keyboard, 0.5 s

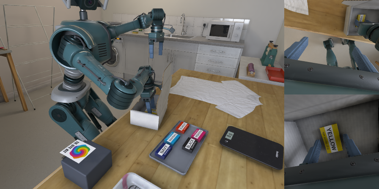R 65 473 795, 19 98 -7, -32 0 -95, 54. L 89 219 982, 4 100 -6, -49 -4 -87, 110. Base. Camera 506, 1 44 90, 100 -3 0

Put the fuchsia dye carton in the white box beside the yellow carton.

R> r104 q6 l1
